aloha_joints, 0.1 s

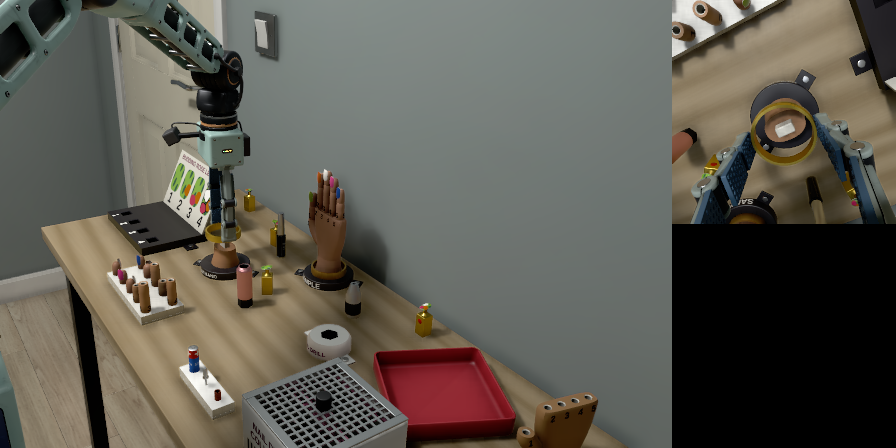R joints -45 58 -11 65 11 57 43, 521 402 96, 0 0 -100, 17 98 0, 64. Torso joints 403. Base. Camera 65 -604 575, 53 75 -40, 82 -57 3
[-0.786, 1.021, -0.192, 1.138, 0.200, 1.000, 0.752, 0.47, 0.403, 0.000, 0.000, 0.000]

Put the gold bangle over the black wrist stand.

[-0.782, 1.047, -0.189, 1.128, 0.201, 0.984, 0.750, 0.45, 0.403, 0.000, 0.000, 0.000]
